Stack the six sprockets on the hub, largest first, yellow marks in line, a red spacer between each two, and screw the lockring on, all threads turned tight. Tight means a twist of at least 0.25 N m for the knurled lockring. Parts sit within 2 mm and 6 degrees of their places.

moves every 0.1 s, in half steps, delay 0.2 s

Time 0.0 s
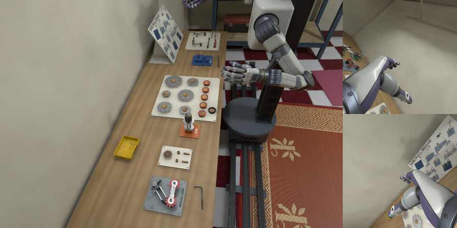C547 R517611563438509422428534561096t515488623i521606624m504606625r487607622l472604602e558623661 L549642448413486548542534584096t515512623i521394624m504394625r487393622l472396602e660701481

hold
R500496500 L500496500
R500486500e500486500 L500486500e500486500
R500470500e500470500 L500470500e499470502
R500456500e500456500 L500456500e499456502
R502446501e501448498 L500446500e502446495
R500444500e501448498 L500444500e506444492
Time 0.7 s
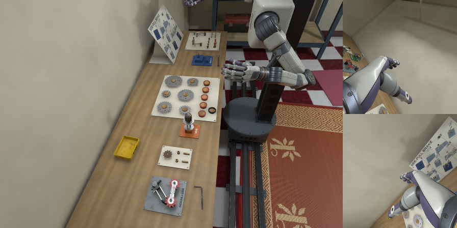C547 R517605563438509422428534561096t515488623i521606624m504606625r487607622l472604602e558617661 L549637448413486548542534584096t515512623i521394624m504394625r487393622l472396602e661696481

R500450500e501452498 L500450500e502450495
R500456500e500456500 L500456500e500456500
R500454500e500454500 L500454500e500456500
R500454500e500454500 L500454500e500454500
R500454500e500454500 L500454500e500454500
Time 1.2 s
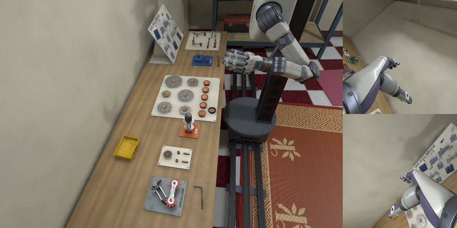C547 R517593563438510422428534561096t515488623i521606624m504606625r487607622l472604602e558605661 L549624448413486548542534584096t515512623i521394624m504394625r487393622l472396602e661683479

R500458500e500456500 L500456500e499458502
R500458500e500456500 L500458500e499458502
R500458500e500458500 L500458500e499458502
R500464500e500460500 L500464500e497464507
R500476500e499470502 L500474500e492474512
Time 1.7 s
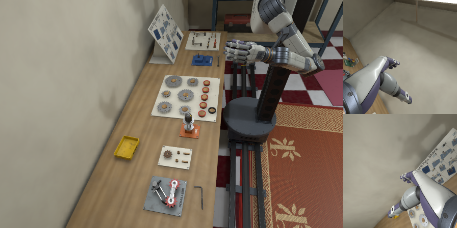C547 R517582563438510422428534561096t515488623i521606624m504606625r487607622l472604602e558596661 L549614448413486548542534584096t515512623i521394624m504394625r487393622l472396602e661674480

R500490500
hold
hold
hold
hold
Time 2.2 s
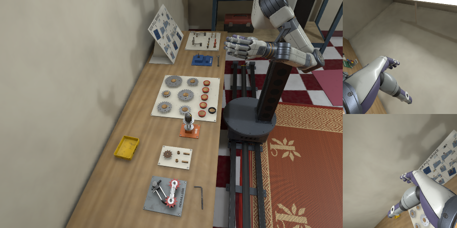C547 R517578563438510422428534561096t515488623i521606624m504606625r487607622l472604602e558590661 L548610448413486548542534584096t515512623i521394624m504394625r487393622l472396602e660669481

hold
B500502500
B500508500
B500515500
B500523500
B500530500
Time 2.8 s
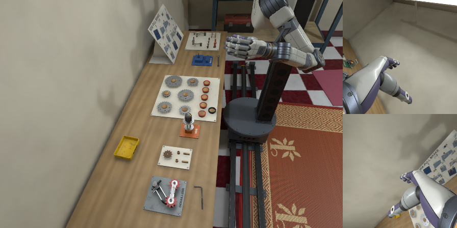C547 R517578562438509422428534561096t515488623i521606624m504606625r487607622l472604602e557590658 L548609447413487548542535584096t515512623i521394624m504394625r487393622l472396602e660669478

B500537500
B500543499
B500549499
B500554500
B501559500
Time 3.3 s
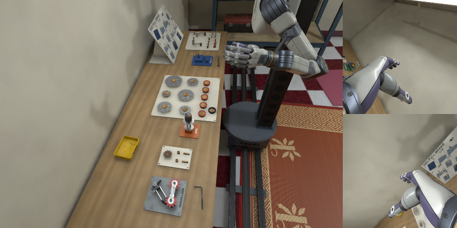C547 R513578544438509422429534561096t515488623i521606624m504606625r487607622l472604602e553590639 L544609429413487548542534584096t515512623i521394624m504394625r487393622l472396602e656669458

B501564500
B500567499
B500570499
B500572499
B500573500
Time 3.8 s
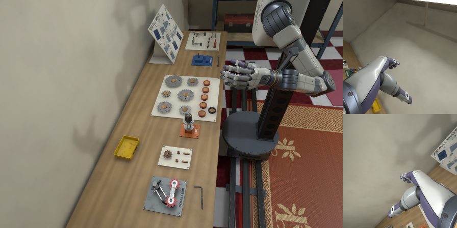C547 R506578512438510422429534561096t515488623i521606624m504606625r487607622l472604602e546590606 L537610397414487548542534584096t515512623i521394624m504394625r487393622l472396602e648669425

B500575500
B500575500
B500574499
B500572499
B500571500
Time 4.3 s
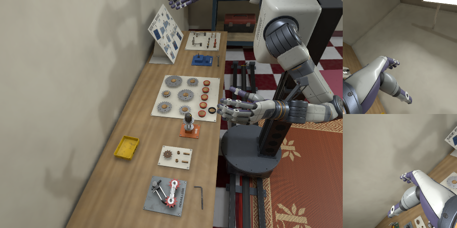C547 R498578473438510422429534562096t515488623i521606624m504606625r487607622l472604602e538590567 L529610358414486549542534584096t515512623i521394624m504394625r487393622l472396602e640669387

B500568500
B500565500
B500561499
B500556499
B500550500
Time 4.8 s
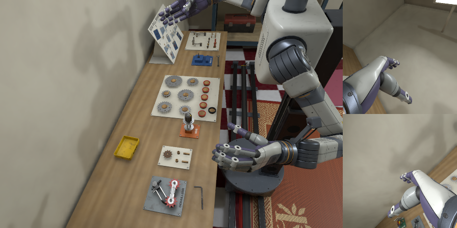C547 R491578438437510423429534562096t515488623i521606624m504606625r487607622l472604602e531590533 L521610323414486549542534584096t515512623i521394624m504394625r487393622l472396602e633669352

B499544500
B499538500
B500532500
B501525500
B500518500
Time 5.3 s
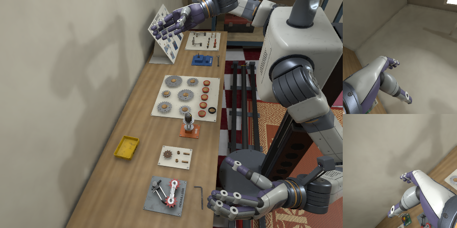C547 R486578414437510423429534562096t515488623i521606624m504606625r487607622l472604602e527590511 L517610299414486549542534584096t515512623i521394624m504394625r487393622l472396602e628669330

B499511500
hold
hold
hold
hold
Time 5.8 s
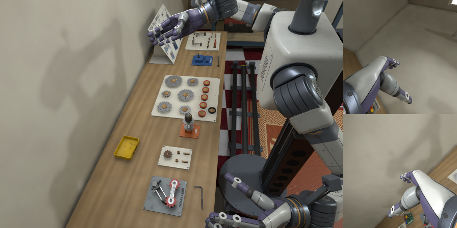C547 R485578408437510423429534562096t515488623i521606624m504606625r487607622l472604602e526590506 L515610293414486549542534584096t515512623i521394624m504394625r487393622l472396602e627669325

hold
hold
hold
hold
hold
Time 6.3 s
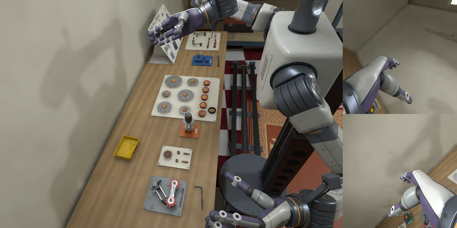C547 R485578408437510423429534562096t515488623i521606624m504606625r487607622l472604602e526590506 L515610293414486549542534584096t515512623i521394624m504394625r487393622l472396602e627669325

hold
hold
Rt500498500i500503499m500501500
Rt500492496i500510495m500506497r500503499l500501499
Rt500484491i500516490m500510493r500508495l499506496
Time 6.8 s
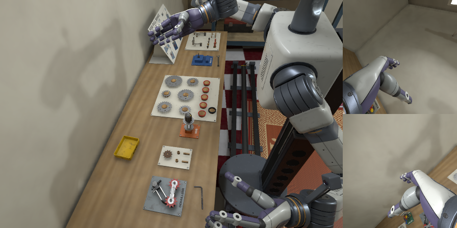C547 R485578408437510423429534562096t515487623i521606624m504606625r487607622l472604602e526590506 L515610293414486549542534584096t515512623i521394624m504394625r487393622l472396602e627669325

Rt503481487i500518487m500518487r500518488l498513490
Rt500484488i500515487m500518487r500519486l498516486
Rt500491492m500512491l498514486
Rt497497496i500504496m500506495r500507494l499509490
Rm500502498
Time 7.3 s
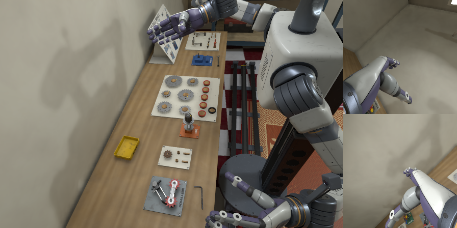C547 R485578408437509423429534562096t516464608i521629608m504629610r487628607l470619591e526590506 L515610293414486549542534584096t515512623i521394624m504394625r487393622l472396602e627669325

Rt500500499l499503496
R500502500l499503496
R499506502501498498500
R499516502501498492500
R498524504501496487500
R497534503501494483500e505508518
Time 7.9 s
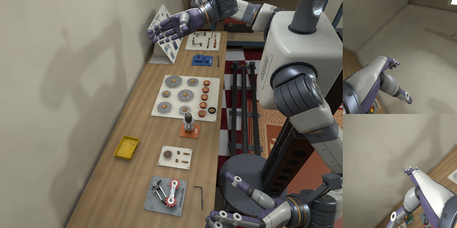C547 R485579408438510422429534561096t515464606i521630607m504630608r487631605l470623585e526591506 L515610293414486549542534584096t515512623i521394624m504394625r487393622l472396602e627669325

R498546505501490478500e510510522
R501554507501490474500e510514526
R505562509501488470500e510520526
R508566510498486466500e514522533
R515572511496484461500e517524536
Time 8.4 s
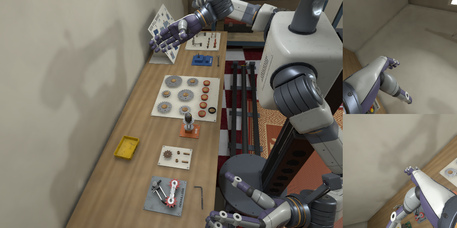C547 R485590409446521418432546557096t515464606i521630607m504630608r487631605l470624585e528594511 L515610293414486549542534584096t515512623i521394624m504394625r487393622l472396602e627669325

R522574510493482457500e518528537
R528570511487482455500e522528539
R534568511485482451500e525532542
R542562514479484449500e530532544
R546554514474486446500e534534546
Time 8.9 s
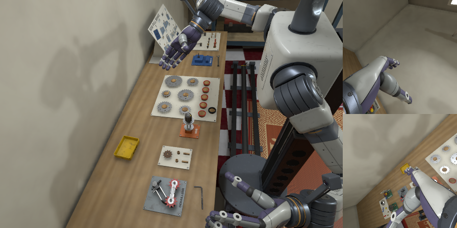C547 R490607411466530411444569545096t515464606i521630607m504630608r487631605l470624585e532599519 L515610293414486549542534584096t515512623i521394624m504394625r487393622l472396602e627669325

R549544513468488444500e537534545
R546530514462490443500e539532546
R541516516457494444500e544532544
R533506519454500442500e549530546
R522494523449506442500e550530540
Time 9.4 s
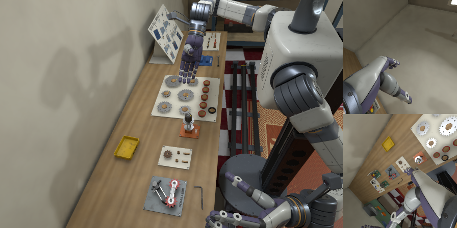C547 R502619414488517402479596519096t515464606i521630607m504631608r487631605l470624585e540608530 L515609293414486549542534584096t515512623i521394624m504394625r487393622l472396602e627669326

R508482530446514445500e557530543
R493480541444520444500e562530543
R475478550446528445500e562526539
R459482561446534445500e563526535
R448490571448540446500l500501499e563522531
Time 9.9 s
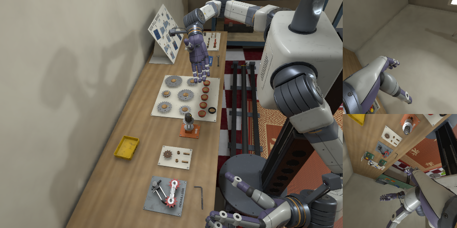C547 R505615422476476406531590469096t515464606i521630607m504631608r487631605l469624584e557616543 L515610293414486549542534584096t515512623i521394624m504394625r487393622l472396602e627669325

R439504587450546447500e569518531
R433516599454550446500e570512529
R434532608458552446500e566510523
R439548615465554447500e567508522
R448564621469554447500e568502520
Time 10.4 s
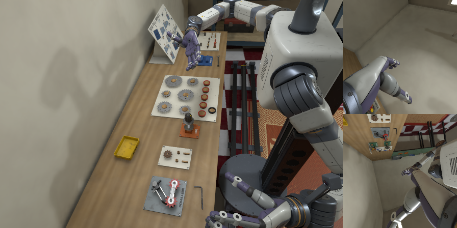C547 R489614444430464439542548423096t515464606i521630607m504631608r487631605l469625583e573620550 L515610293414486549542534584096t515512623i521394624m504394625r487393622l472396602e627669325

R460576622474552446500e563498515
R471586623476552445500e562500513
R486592619480550447500e558500508
R501596615484548449500e556494508
R514598605485544450500
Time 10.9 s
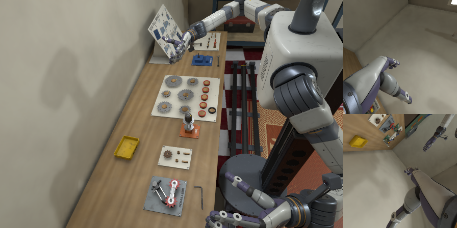C547 R477634477401495486514511402096t515464606i521630607m504631608r487631605l469625583e590620554 L515610293414486549542534584096t515512623i521394624m504394625r487393622l472396602e627669325

R526598597487540450500
R536590586487536455500e543488502
R542580578490532458500e541490501
R546574564491526461500e537488501
R545564555491524465500e529486500
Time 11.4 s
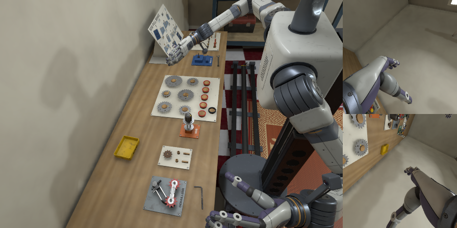C547 R483659503409536519480500402096t515464606i521630607m504631608r487631605l469625583e601617555 L515610293414486549542534584096t515512623i521394624m504394625r487393622l472396602e627669325

R543556546492520470500e527490499
R540548538493518473500
R535536529495514478500
R528526521495510482500
R520518514497506488500
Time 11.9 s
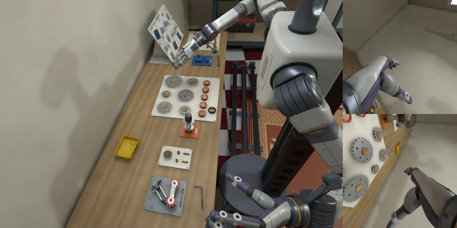C547 R494674516425560530464501407096t515464606i521630607m504631608r487631605l469625583e607615555 L515610293414486549542534584096t515512623i521394624m504394625r487393622l472396602e627669325

R510510507499504493500
hold
hold
R497502501498500499500
R491512505496500489500
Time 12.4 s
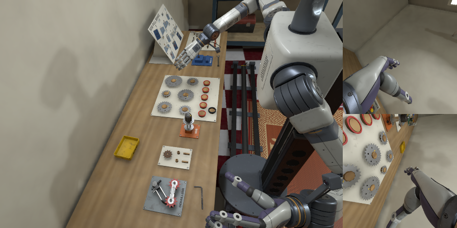C547 R498679519433567532459503409096t515464606i521630607m504631608r487631605l469625583e609614555 L515610293414486549542534584096t515512623i521394624m504394625r487393622l472396602e627669325

R485522509492502479500
R478528510489502471500
R474532510489502466500t500500501
R474534510487500466500
R474536510487500466500
